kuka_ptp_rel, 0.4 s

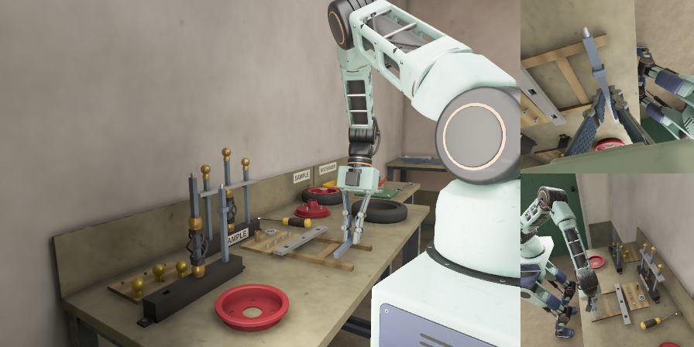R joints 22 50 -30 93 35 63 10, 407 -289 65, -7 28 -96, -98 -22 0, 11. Torso joints 391. Base. Camera -63 459 369, 73 -67 -15, -68 -74 -3

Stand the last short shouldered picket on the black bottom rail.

PTP_REL {A1 -21.40, A2 -16.39, A3 -6.74, A4 20.96, A5 -5.70, A6 -18.16, A7 12.64}
GRIP(0.2)
